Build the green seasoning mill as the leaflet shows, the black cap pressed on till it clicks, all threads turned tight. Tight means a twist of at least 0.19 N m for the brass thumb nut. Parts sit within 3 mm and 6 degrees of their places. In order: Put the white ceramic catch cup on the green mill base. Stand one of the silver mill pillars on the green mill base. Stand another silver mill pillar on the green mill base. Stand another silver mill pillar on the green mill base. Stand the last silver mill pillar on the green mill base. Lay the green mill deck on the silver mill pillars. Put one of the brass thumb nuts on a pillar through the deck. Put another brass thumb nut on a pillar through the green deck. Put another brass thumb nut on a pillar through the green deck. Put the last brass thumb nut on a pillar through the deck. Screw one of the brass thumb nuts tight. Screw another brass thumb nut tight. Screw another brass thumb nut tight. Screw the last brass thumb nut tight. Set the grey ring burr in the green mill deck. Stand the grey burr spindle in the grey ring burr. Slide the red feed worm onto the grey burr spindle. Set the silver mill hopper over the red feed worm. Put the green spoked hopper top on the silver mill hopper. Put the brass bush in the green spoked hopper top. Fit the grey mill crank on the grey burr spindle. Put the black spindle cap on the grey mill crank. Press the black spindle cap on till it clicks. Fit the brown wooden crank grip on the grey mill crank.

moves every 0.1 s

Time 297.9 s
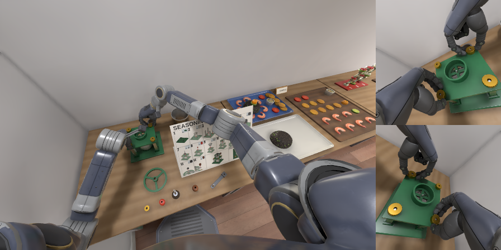C552 R446632359500600500400500497022t515528625i524564625m506565625r490540566l479539560e537581320 L427632326500600500556500417022t515473624i524435625m506435625r490460566l478461560e417620241

R501500499501501500500i500495500m500495500 L500501499500501500500t500501500i500505500m500505500
Ri500499500m500495500 Li500505500m500501500
R501500499500502500500m500495499 L501500499500502500500t500497499i500501499m500502499
R502500499500509500500t501505500i500497499m500499499 L501500499500509500500t500489498i499502499m500503498r500500498l501499499
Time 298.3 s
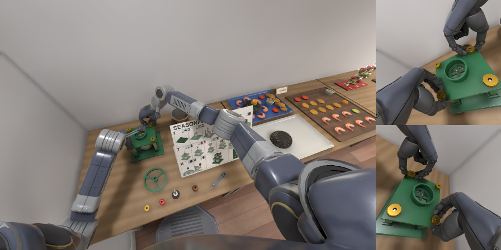C551 R446632359500600501400500499021t515526624i524562626m506561626r490540566l479539560e537581320 L427632327500600500555500417021t515474625i524439626m506438626r490460566l478461560e417620240

R502500499500518500500t501511498i499493498m500497498r500500497l500500498 L501500498500518500500t501483496i499504498m500506497r500500497l501500497
R502500498500528500500t501509498i499494498e512509498 L501499498500528500500i499506498e489496487
R501500498500535500500t502510498m500495498r500500497l501500497e506520491 L501500499500536500500i499507498m499507498r500500497l501500497
R500500499500540500500t503511497i499493498m500494497r500500497l501501497e497524487 L501500500500540500500r500500497l501499497
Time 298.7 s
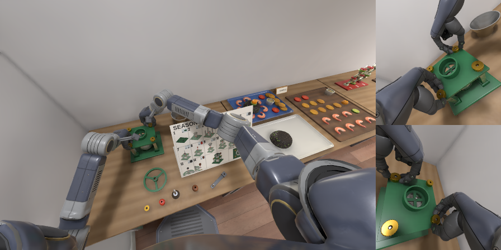C551 R447632359500600500407500537018t514528624i524561625m506561625r490540563l479539558e542586318 L427632326500600500518500402018t516471624i524438625m506438625r490460563l479461557e413618234

R500499499500543500500t503512497m500493497r500500497 L501500499500542500500t500484495m500507497
R501499499500545500500t503514496i498492498r500500497l500500498 L501500499500544499500i499507498r500500497l500500498
R501499499500547500500r500500497l500500498 L501500499500546499500l500500498
R501499499500548500500l500500498 L501500499500548499500r500499497l500500498
